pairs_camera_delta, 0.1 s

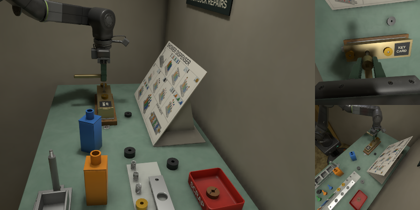R -218 -116 996, -7 89 44, 22 45 -87, 25. Camera 498, 8 -89 -45

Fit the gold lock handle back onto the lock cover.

position x=+0 y=+2 z=+2 rotation rx=+0.0 ry=+0.0 rz=+0.1 grip=-24
